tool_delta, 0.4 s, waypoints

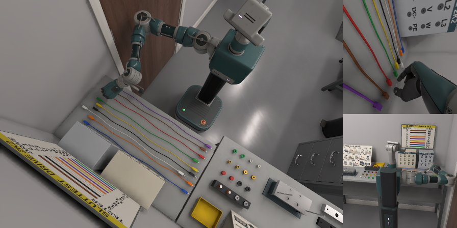R -302 955 420, -57 74 36, -54 -1 -84, 9, tips 15 30 124, 16 64 125, 6 44 74, -10 40 66, -22 40 59. Base. Camera 1003, 6 95 29, 100 -6 0

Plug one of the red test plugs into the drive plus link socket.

R518504534500500501501t500500501i500500500m500500501r500500501l500500500 B500500500
